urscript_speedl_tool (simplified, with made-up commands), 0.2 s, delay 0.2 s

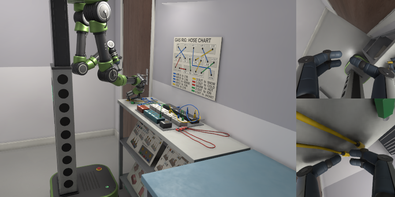R -137 474 1864, -61 71 36, -71 -30 -63, 17, tips 0 -18 130, 12 16 131, -12 16 131. L -281 274 2029, -5 94 34, 79 24 -56, 17, tips 0 17 129, 12 -16 131, -12 -16 131. Base. Camera 1334, 1 24 97, 100 -3 0

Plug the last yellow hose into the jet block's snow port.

right: speedl(in_tool([-0.002, 0.000, 0.002, 0.00, 0.00, 0.00]), a=5)
right: rq_move(222)
right: set_thumb([0.000, 0.001, -0.006])
right: set_index([0.000, 0.000, 0.000])
right: set_middle([0.000, 0.000, 0.000])
left: speedl(in_tool([0.000, 0.000, 0.000, 0.00, 0.00, 0.00]), a=5)
left: rq_move(221)
left: set_thumb([0.000, 0.000, 0.000])
left: set_index([0.000, 0.000, 0.000])
left: set_middle([0.000, 0.000, 0.000])
set_base([0.000, 0.000, 0.00])
